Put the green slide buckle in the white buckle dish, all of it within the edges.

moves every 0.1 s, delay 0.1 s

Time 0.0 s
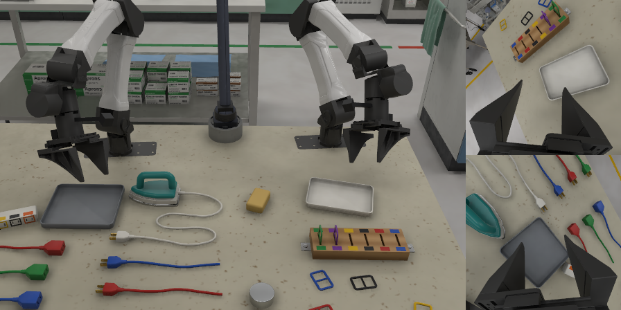C535 R423677476517588455457465417075 L577679490495582444436540565075

hold
L499499498500505498500
L497497496500512494500
L493495490500526488500
L490490483499541481497
L486487476497555476500
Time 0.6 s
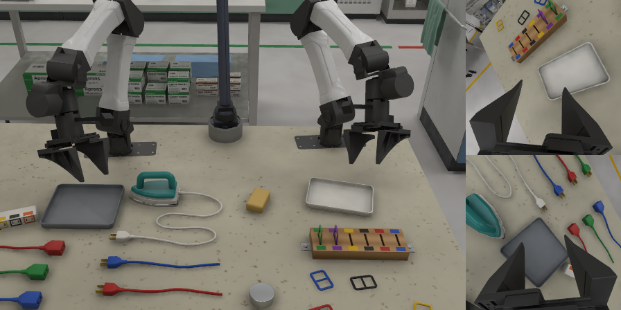C535 R423677476517588455457465416075 L577680490493584446441541570075

L483488474495565472500
L481491474494571471500
L480495477493574471497
L480498478491576471500
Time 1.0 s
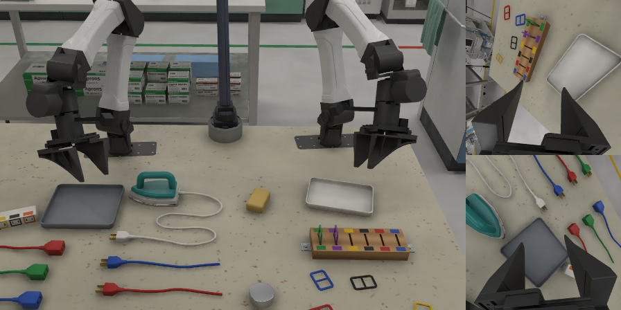C535 R423677476517588455457465416075 L573676481485585450491550586072

L480501480490576472500
L481502480489577474500
L482503480488578475497
L484503479487578477500
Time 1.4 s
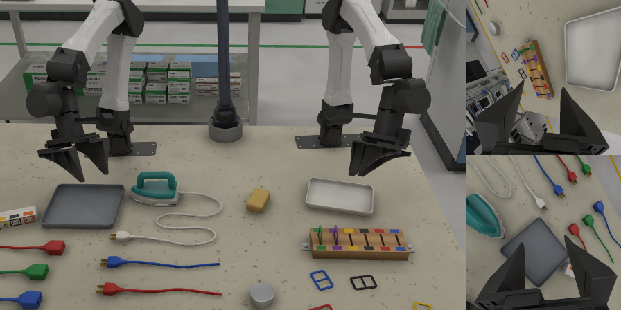C535 R423677476517588455457465416075 L567675473476586456558549565069

L484504479485578478500
L484505480484578480500
L485506481483578481497
L485508481482579483500
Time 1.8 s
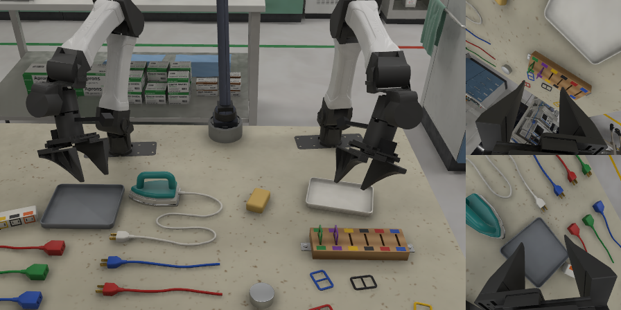C535 R423677476517588455457465416075 L562675465467588465593537504066

L485510480481579484500
L485512479480580486500
L484515480479580488497
L484516482480576491500
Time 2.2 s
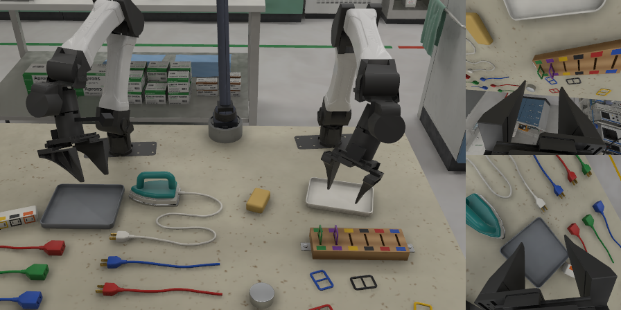C535 R423677476517588455457465416075 L558677458461588475577517438063

L485517485481570493500
L486515489484558496500
L489511492487545498497
L492507494491532499500
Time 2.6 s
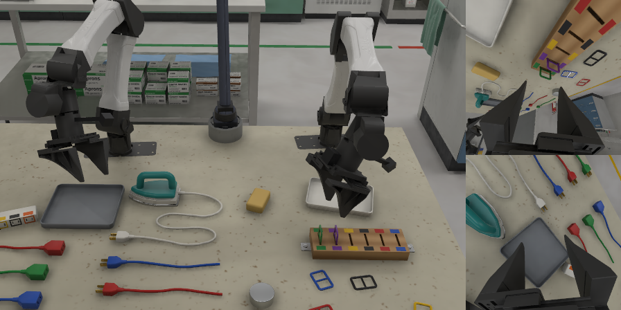C535 R423677476517588455457465416075 L554682454456589487525499403060

L494504496494521500500
hold
hold
hold
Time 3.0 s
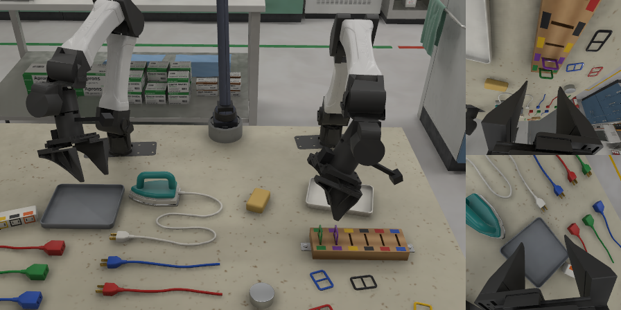C535 R423677476517588455457465416075 L553683453455589491501491400057

hold
L492509497
L488517495502502501497
L484527492503502500496
